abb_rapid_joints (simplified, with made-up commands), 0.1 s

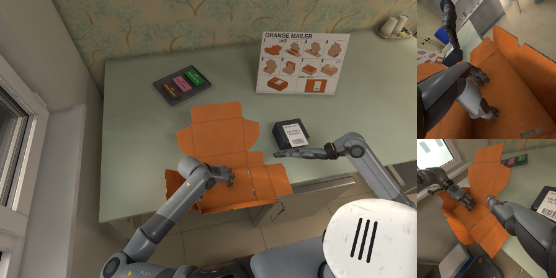R joints -8 49 6 132 96 -80 27, 381 -175 1118, -51 61 -61, 85 48 -23, 27, tips 58 103 74, 33 140 100, 6 153 101, -22 144 97. L joints 19 55 -36 127 75 -65 -36, 436 100 1019, 7 -1 -100, -4 100 -2, 68, tips 17 -4 123, 27 -87 125, 6 -89 125, -16 -89 121. Torso joints 810. Base. Camera 78 243 1938, 53 -14 -84, -23 -97 2
T_ROB_R: MoveAbsJ [-7.7,49.0,5.8,131.7,96.2,-80.4,27.0], v10, fine, tool0;
T_ROB_R: g_MoveTo 26.7;
T_ROB_R: Set_thumb [57.6,103.1,74.0];
T_ROB_R: Set_index [32.9,139.8,100.3];
T_ROB_R: Set_middle [5.6,152.9,101.1];
T_ROB_R: Set_ring [-21.9,144.1,97.3];
T_ROB_L: MoveAbsJ [19.1,55.2,-35.6,126.7,74.7,-65.0,-36.1], v10, fine, tool0;
T_ROB_L: g_MoveTo 67.6;
T_ROB_L: Set_thumb [16.5,-4.0,123.3];
T_ROB_L: Set_index [27.3,-87.5,125.1];
T_ROB_L: Set_middle [5.6,-88.7,124.5];
T_ROB_L: Set_ring [-16.4,-89.3,120.8];
Set_torso [810.2];
Set_base [0.0,0.0,0.0];

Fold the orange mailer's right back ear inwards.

T_ROB_R: MoveAbsJ [-7.8,48.3,5.1,130.7,95.8,-78.8,34.3], v40, fine, tool0;
T_ROB_R: g_MoveTo 26.5;
T_ROB_R: Set_thumb [57.5,103.1,74.0];
T_ROB_R: Set_index [32.9,142.5,96.6];
T_ROB_R: Set_ring [-21.7,144.0,97.3];
T_ROB_L: MoveAbsJ [19.0,54.8,-36.6,125.5,74.0,-64.8,-36.8], v60, fine, tool0;
T_ROB_L: g_MoveTo 66.3;
T_ROB_L: Set_thumb [16.5,-6.0,123.5];
T_ROB_L: Set_index [27.3,-87.7,125.4];
T_ROB_L: Set_middle [5.6,-88.2,124.6];
T_ROB_L: Set_ring [-16.5,-89.4,120.8];
